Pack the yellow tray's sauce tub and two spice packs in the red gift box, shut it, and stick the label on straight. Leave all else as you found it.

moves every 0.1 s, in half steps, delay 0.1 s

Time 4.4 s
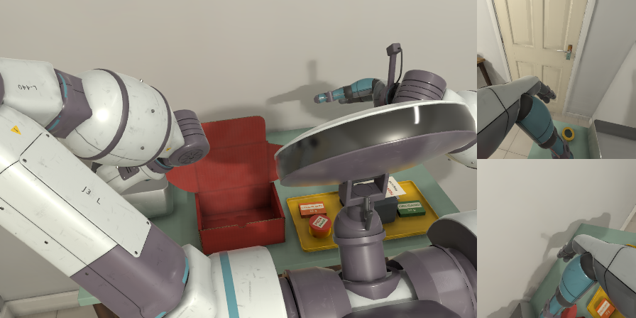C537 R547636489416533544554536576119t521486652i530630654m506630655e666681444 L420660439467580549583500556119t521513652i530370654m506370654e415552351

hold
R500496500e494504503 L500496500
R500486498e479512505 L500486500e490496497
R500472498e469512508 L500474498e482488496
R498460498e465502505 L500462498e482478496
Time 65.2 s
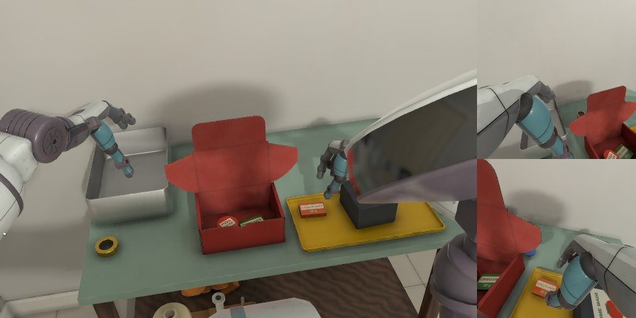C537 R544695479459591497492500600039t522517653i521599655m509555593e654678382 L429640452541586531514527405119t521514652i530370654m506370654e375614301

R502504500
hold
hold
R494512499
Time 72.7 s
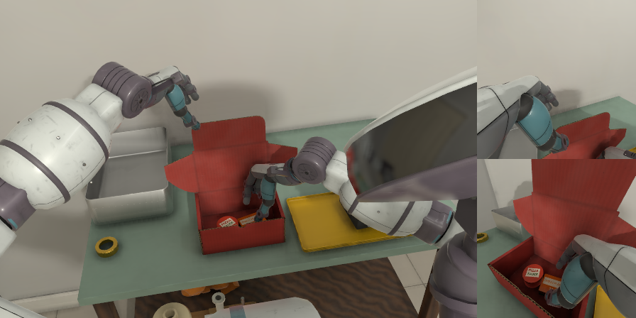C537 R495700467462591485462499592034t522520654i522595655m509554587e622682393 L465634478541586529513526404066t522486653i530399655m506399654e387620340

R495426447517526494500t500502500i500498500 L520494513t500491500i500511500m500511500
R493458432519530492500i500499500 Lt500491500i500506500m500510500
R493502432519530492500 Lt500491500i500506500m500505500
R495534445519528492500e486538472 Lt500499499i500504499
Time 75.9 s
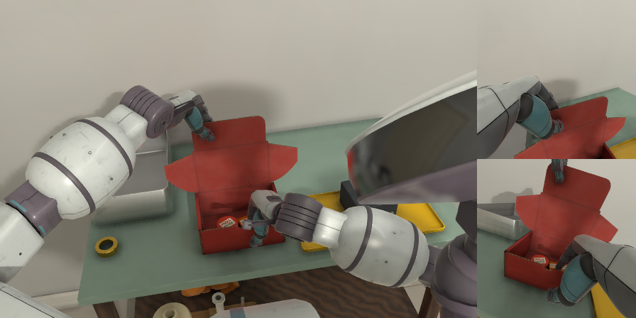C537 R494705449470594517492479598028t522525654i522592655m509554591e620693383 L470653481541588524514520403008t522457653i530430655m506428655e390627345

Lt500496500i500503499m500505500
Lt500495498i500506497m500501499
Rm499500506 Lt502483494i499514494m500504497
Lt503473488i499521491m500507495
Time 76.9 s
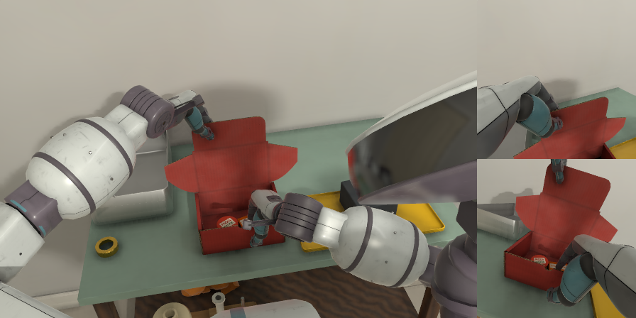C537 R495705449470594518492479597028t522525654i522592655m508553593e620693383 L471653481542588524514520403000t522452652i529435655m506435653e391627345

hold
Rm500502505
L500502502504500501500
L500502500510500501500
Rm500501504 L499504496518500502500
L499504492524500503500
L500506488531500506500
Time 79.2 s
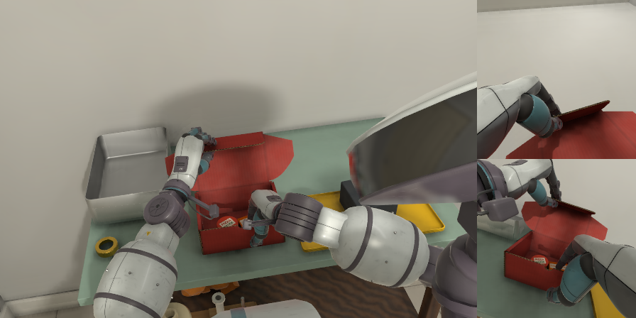C537 R495705449470594518492479597028t522525654i522592655m509554592e620693383 L470669487533539586506590457000t521452652i528435655m506432654e422695324

hold
Rm500500504
L498506498492500499500
L500494488488500498500
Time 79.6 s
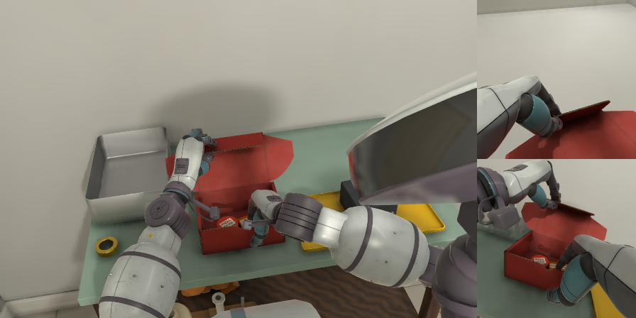C537 R495705449470594518492479597028t522525654i522592655m508554592e620693383 L470670488533538587506591458000t521452652i528435655m507432654e424697324

L501480474482500498500
L503470462478500497500
L504466452476500497500
L505470444474500497500e397376484
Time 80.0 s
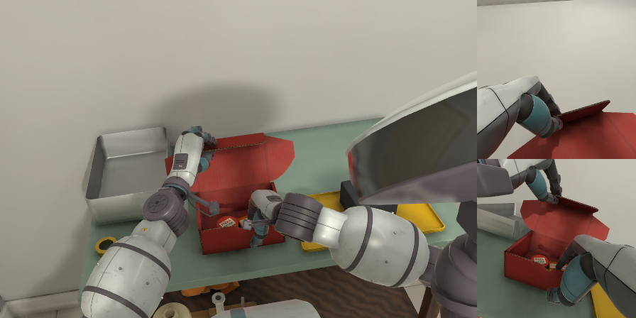C537 R495705449470594518492479597028t522525654i522592655m508554592e620693383 L470666484533543584507588452000t521452652i528436655m507433653e409684322

L505480446478500497500e420394481
L504492456482502498500e446424483
L501500474488502498500t502485495i501511496m500505498e469456488
L499504490t499500500i500501500m500501500
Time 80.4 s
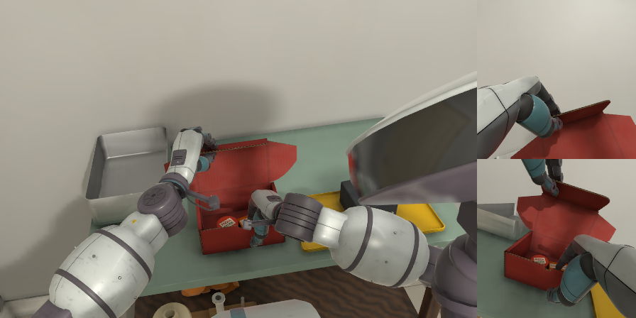C537 R495705449470594518492479597028t522525654i522592655m508554592e620693383 L472660471534554577509579440000t521453653i528436655m507434653e394666318

Lt500501500i500499500m500499500
hold
Lt500499499i499499499m500499499
Lt500500499i499499500m500499500
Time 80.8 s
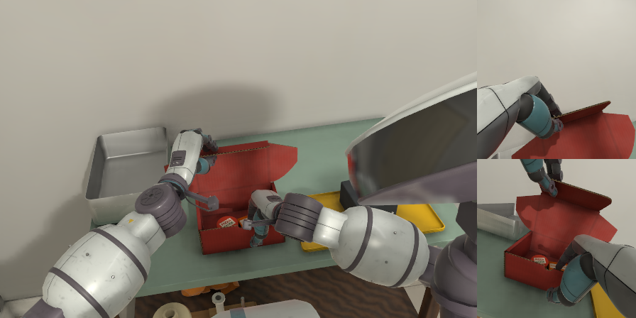C537 R495705449470594518492479597028t522525654i522592655m508554592e620693383 L472660469535556575509578438002t521456653i528434655m507432654e392663317

Lt500504499i499495499m500495500
Lt500508500i501486500m500489501
Lt501511500i502483499m499485500
Lt501511501i502486500m499487501
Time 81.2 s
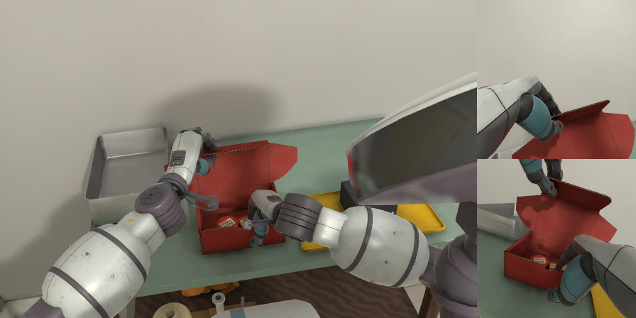C537 R494705449470594518492479597028t522525654i522592655m508554592e620693383 L472660469535556575509578438007t521457652i527431654m507429653e392663318

Rm500501505 Lt501511501i501490501m499489501
Lt500511501i501491501m500491501
Lt500507500m500494500
Lt500503500m500498500
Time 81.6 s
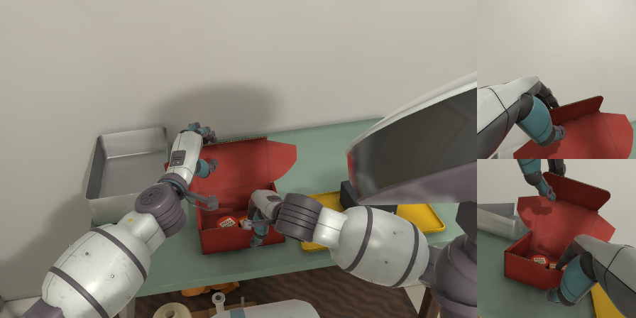C537 R494705449470594518492479597028t522525654i522592655m508554592e620693383 L472660469535556575509578437041t522472653i529412655m506411655e392663318

Li500499500
hold
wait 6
L501498494
L503488478
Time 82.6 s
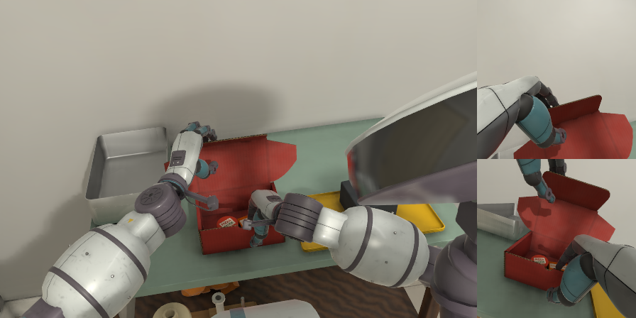C537 R494705449470594518492479597028t522525654i522592655m509554592e620693383 L472660469535556575509578437046t521475653i530409655m506409655e392663318

L503472462
L499458449498498498500
L485442464495492489500e473452478
L460432497489486480500e476448499
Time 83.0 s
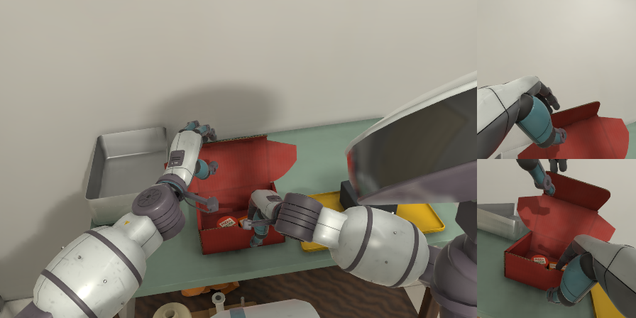C537 R494705449470594518492479597028t522525654i522592655m509554593e620693383 L473655462534556575510577437047t521475653i530409655m506409655e389659313

Rm500500504 L442426528485480474500e482452516
L430434543484478470500e489460523
L423446546486478470500e493468521
L417464549486478470500e497478522
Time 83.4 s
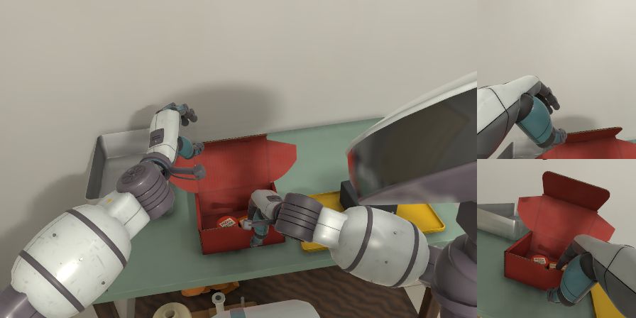C537 R494705449470594518492479597028t522525654i522592655m509554593e620693383 L462641465535557574530568433046t521475653i530409655m506409655e385650315

L413492549486478470500
L417520549486476470500
Rm500500504 L423552544484476472500
L432572541484476472500
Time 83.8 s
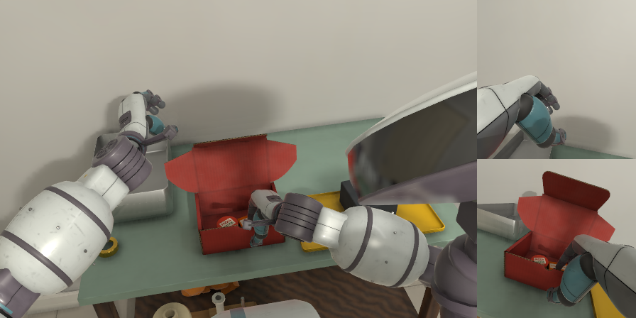C537 R494705449470594518492479597028t522525654i522592655m509554593e620693383 L447637473536557574551554433046t521475653i530409655m506409655e385647318

L436584538486476472500e518534513
L441592536486476470500e520536513
L447596533486476470500e522538515
L452602530486476472500
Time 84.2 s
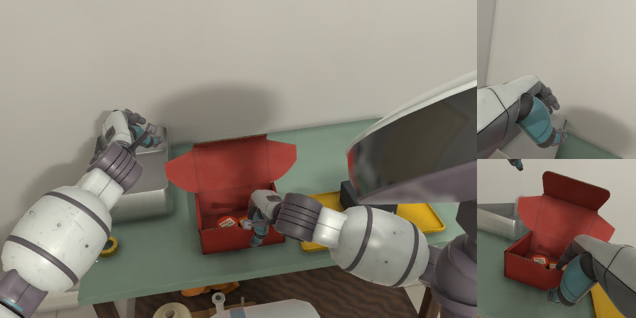C537 R494705449470594518492479597028t522525654i522592655m509554593e620693383 L432653481537557573573531439046t521475653i530409655m506409655e389653321

L456598526485478474500
L460592525485480474500
L467576522489482478500e520526517
L476558517492486485500
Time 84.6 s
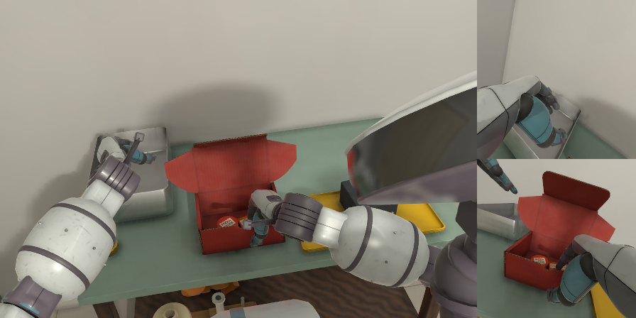C537 R494705449470594518492479597028t522525654i522592655m509554593e620693383 L423672487537557573585509449046t521475653i530409655m506409655e394662324

L485536510495492491500
Rm499500504 L493516505497496496500
hold
hold
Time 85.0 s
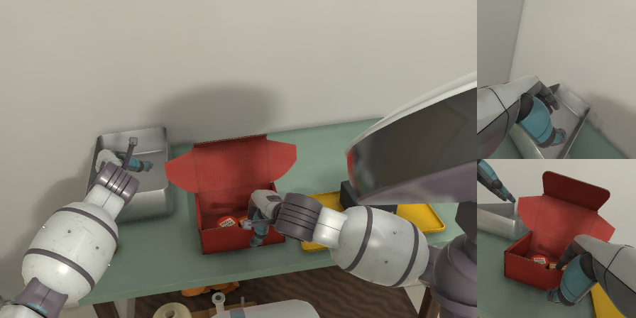C537 R494705449470594518492479597028t522525654i522592655m509554592e620693383 L419680489538557573589500454046t521475653i530409655m506409655e396664326

hold
hold
L499504504
Rm500500504
L499504504
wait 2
L509512505494500499500
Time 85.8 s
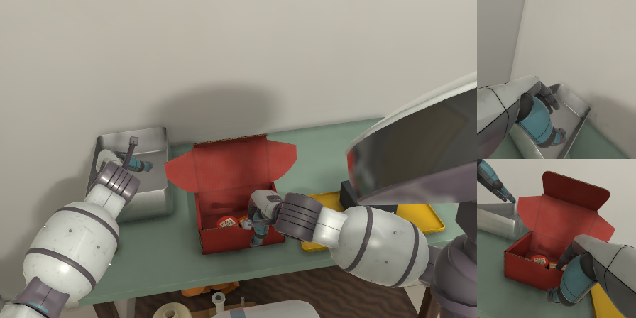C537 R495705449470594518492479597028t522525654i522592655m508554592e620693383 L419680489537557573589500455046t521475653i530409655m506409655e396664326

L519520507488500498500
L531528506482500498500
Rm501500504 L534528501480498497500
L536520485484500498500
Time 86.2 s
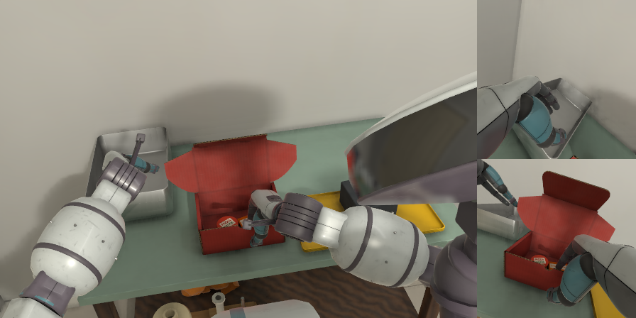C537 R495705449470594518492479597028t522525654i522592655m508554592e620693383 L424684489538563568589495455046t521475653i530409655m506409655e397665329

L532506470492500499500
Rm500501504 L527496461e487494478
L529496462e487494476
Rm499501504 L531498462e489494476
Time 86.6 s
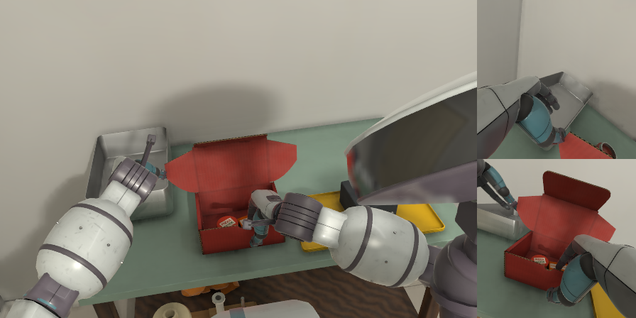C537 R494705449470594518492479597028t522525654i522592655m509554592e620693383 L429685484538566565589492456045t521474653i530409655m506409655e397665328

L533498464498502500500t500504500m500499500
L538496469498508500500t500505501
L544496476500516498500t500506501
L547496484501524496500t500510500i500496500m500497500
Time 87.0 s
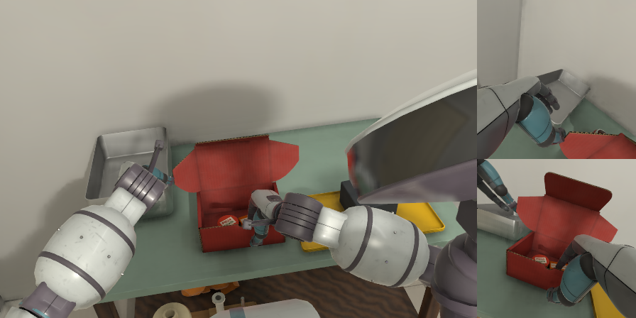C537 R495705449470594518492479597028t522525654i522592655m509554593e620693382 L436684476539566564589492454044t521473653i530409655m506408655e395664323

L545498492501530496500t501513500i500493500m500493500
Rm499500504 L536500503499534496500t501513499
L523500511499536494500
L516500516501538492500e483464506
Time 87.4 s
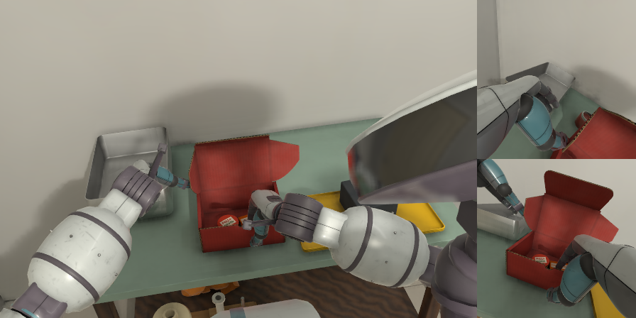C537 R495705449470594518492479597028t522525654i522592655m508554592e620693382 L446683473554565553576490436063t521485653i530402655m506402655e393661321

Rm500500504 L514502516501540494500
L514500516501540494500
L516498516501538494500t501502501
L516498516501538492500t501500501
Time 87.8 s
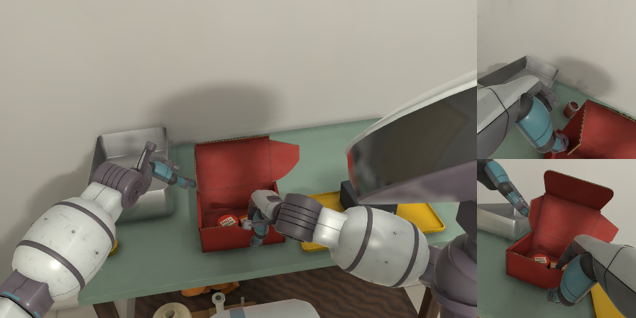C537 R495705449470594518492479597028t522525654i522592655m508554592e620693382 L450683475569562536555487417066t521487653i530402655m506401655e390655324

L516500516499538494500
Rm500500504 L516500514501538494500t501498500
L518500515501538494500
L518500515501538494500t501498500
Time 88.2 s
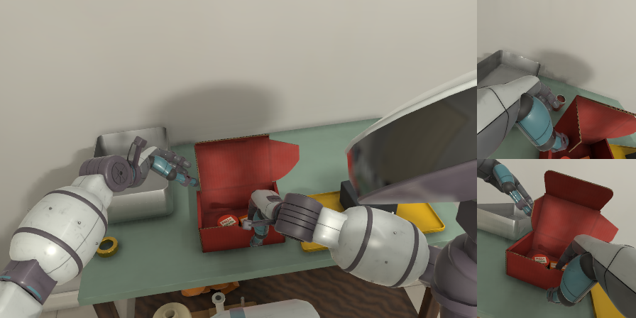C537 R495705449470594518492479597028t522525654i522592655m508554592e620693382 L454682477579559517530486406064t521485653i530402655m506401655e392653330

L520498515501536494500
L518500513501534494500t501499500
Rm500500505 L517500510501528496500t501499500i500502500m500502500e528506544
L519498509500512498500t500495500i500505500m500506500e513498526
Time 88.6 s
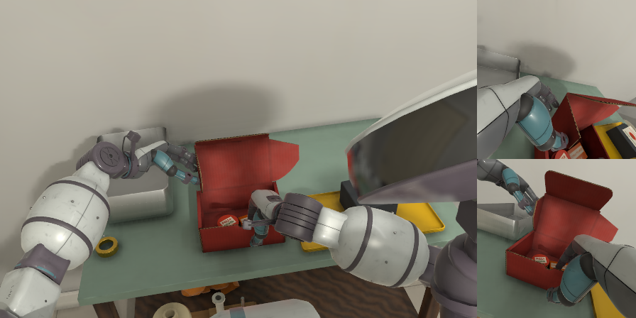C537 R495705449470594518492479597028t522525654i522592655m508554592e620693382 L458681478583556499508486401062t521484653i530402655m506401655e399657340

L525496507498498500500i500505500
L526500505498488502500t500495500i500506500m500506500
L521500507500486502500t501496500i500506500m500506500
Rm500500504 L513504506500484502500t501496500i500501500m500506500
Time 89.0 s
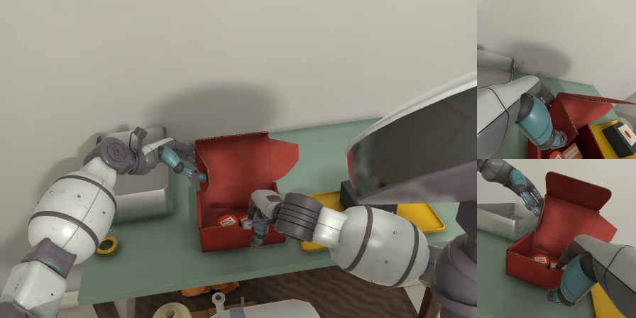C537 R495705449470594518492479597028t522525654i522592655m509554593e620693383 L463680479583556497506485401052t520480653i530407655m506408655e400657343

L511504508500486502500t501496500m500506500
L509502507500490500500t501495500m500500499
L507502507500496500500t501495500
L503504508t501493499i500506499m500504499
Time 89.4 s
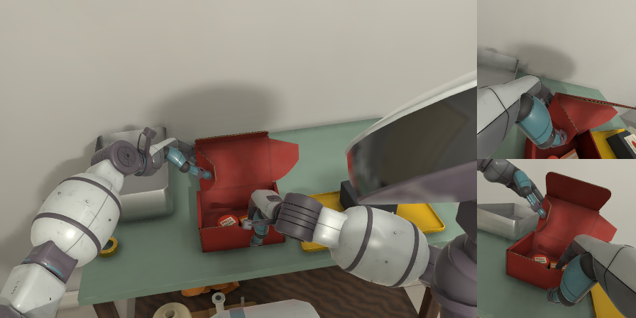C537 R495705449470594518492479597028t522525654i522592655m509554593e620693383 L465680481582556504514486402047t520477653i530408655m506411655e399656341

L501504510t501490498i500510498m500507499
L499504510t501494499i500507499
L499504508t501493499i500506499m500506499
L499504508t501493499i500504499m500505499
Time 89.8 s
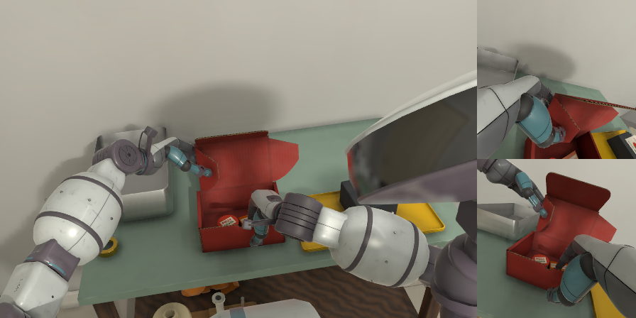C537 R495705449470594518492479597028t522525654i522592655m509554593e620693383 L465681482582557504514486402035t521471652i530415654m506415654e400657342

L499504508t501492499i500505499m500505499
L497502508t501491498i500505499m500505499
L497502508t500492499i500506500m501505500
Lt500492498i500506499m501505499
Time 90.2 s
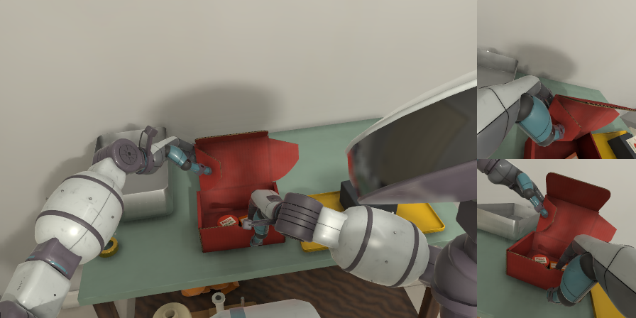C537 R495705449470594518492479597028t522525654i522592655m509554593e620693383 L465681483582557504514486402024t521465651i530420653m505420653e400657343

Lt500492499i500506499m500506499
L499502504t501491498i500507498m500506498
Lt501491499i500507499m500506499
Lt501490498i500507499m500506499
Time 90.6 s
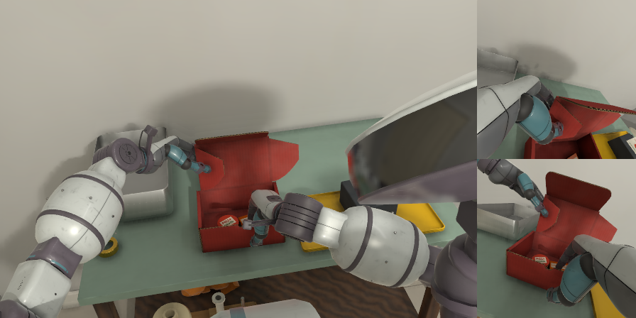C537 R495705449470594518492479597028t522525654i522592655m509554592e620693383 L465681483582557504514486402014t521459651i530425652m506425653e401657343

Lt501490498i500507499m500506499
Lt501490497i500508498m500507498
Lt500489497i500508498m500507498
Rm500501504 Lt500489497i499508498m500507498
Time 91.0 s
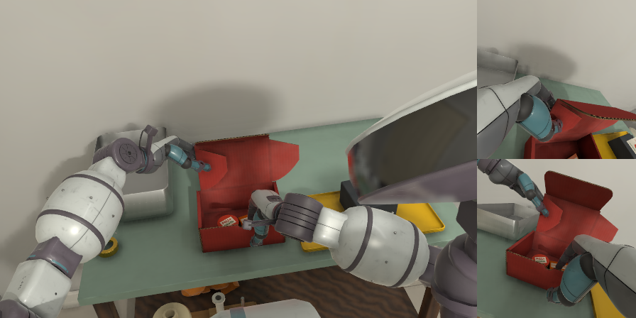C537 R495705449470594518492479597028t522525654i522592655m509554592e620693382 L465681484582557504514486402004t522454650i530430652m506429653e401657344

Lt500492498i499505499m500505499
Lt500497499i500501499m500501499
Rm499501504 Lt501500499i501499499m500499499
Lt501501499
Lt500501500i500499500m500499500
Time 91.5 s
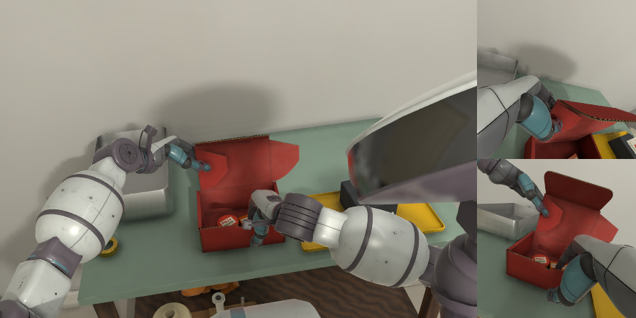C537 R495705449470594518492479597028t522525654i522592655m508554592e620693383 L465681483582557504515486402005t522454651i530430652m505429653e401657344

Lt500501500i500499500m500499500
Lt500502500i500497500m500497500
Lt501509501i500491501m501490500
Lt501517502i500484502m501483501
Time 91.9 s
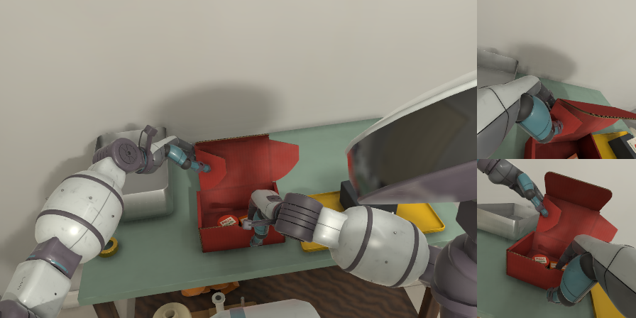C537 R495705449470594518492479597028t522525654i522592655m508554592e620693383 L465681483582557504515486402010t521457651i530427652m505426653e400657343

Lt501522502i499479502m501483501
Rm500500504 Lt500520501i500487501m500490501
L500504502t500515500i500496500m500497500
Lt500509500
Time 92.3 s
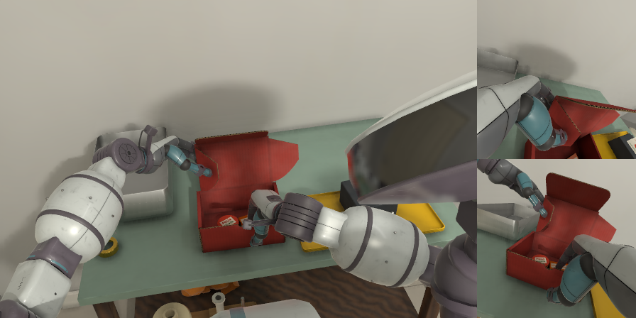C537 R495705449470594518492479597028t522525654i522592655m508554592e620693383 L465681483582557504515486402053t521481653i530406654m506408654e400657343

L498502498t501508500i500499500m500497500
Rm500499504 L495502495t501507500i500495500m500495500
L493502493t501504500
Rm501499504 L491502491t500501500
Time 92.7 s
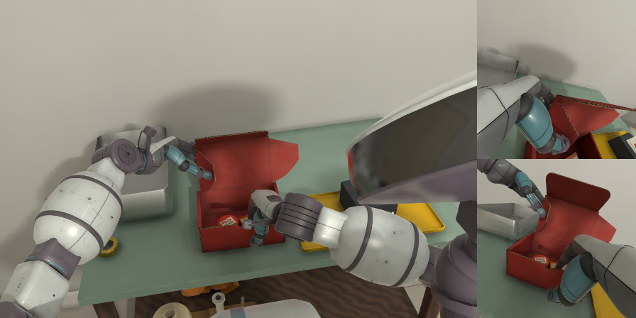C537 R495705449470594518492479597028t522525654i522592655m508554593e620693383 L465681483582557504515486402064t522490653i530406654m506406654e400657343

L491500489t500495500
L489500488t499492500
L485500488
L479500489
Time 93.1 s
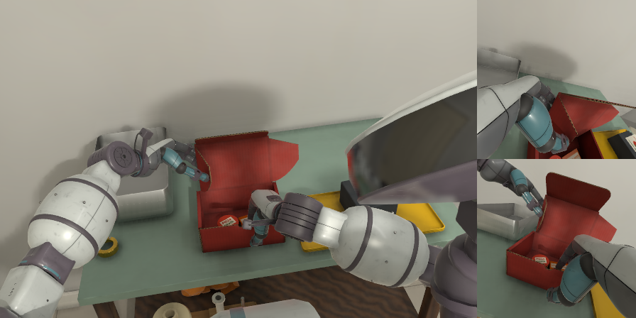C537 R495705449470594518492479597028t522525654i522592655m509554593e620693383 L463680480582557504515486402063t521486653i530403654m506403654e398656340

Rm499500504 L467500490t500497500
L457500492e486490486
Rm499501504 L443498488e482484481
R500516500 L438494478499500504500t500494500i500504500m500502500
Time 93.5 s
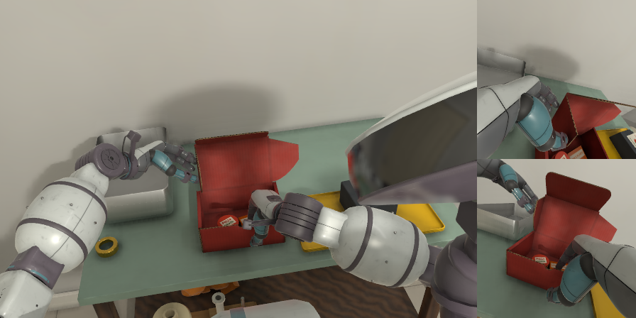C537 R495705449470594518492479597028t522525654i522592655m509553592e620693383 L457680478582557504515486402060t521483653i530403654m506403654e396655337

R500500500 L456494450502500514500t501481498i500512499m500506499
R502480500 L487504419504500527500t500498500i500502500m500502500
R508456503499502504500e504486515 L512506399506500533500t500500501i500502501m500504501
R520434505499504506500m500500499 L523504392505500535500t500501501i500502501m500503501
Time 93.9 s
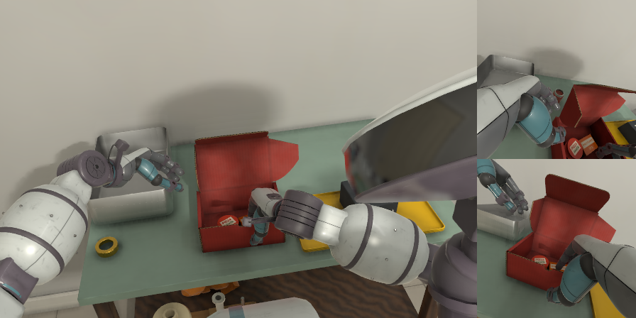C537 R495702449469594517492480598028t522525654i522592655m508554596e620693383 L448680465574567506517490402045t522473652i530409654m506407654e389650326

R547434510499512510500m500500498 L534508398505500537500t500498500m500504500
R573444516498518514500m500500498 L548514414505500537500t500496500i500506500m500505500
R594454523498524518500m500500498e561500478 L574520445505502537500t500496500m500505500
R599456525497528520500e564500474 L594524476503502537500
